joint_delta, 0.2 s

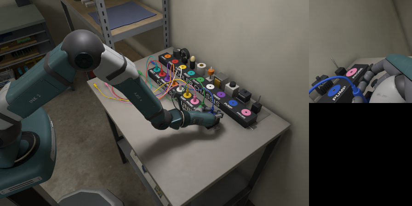R joints 8 53 104 -48 78, 751 -59 907, 79 48 -37, 51 -86 -3, 1, tips 19 35 106, 21 57 108, 7 45 63. Torso joints 624. Base. Camera 349 -540 1537, 23 69 -69, 92 -38 -8

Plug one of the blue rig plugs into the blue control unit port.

R501499508494500499t502512493i500487491m500500500 B500500500
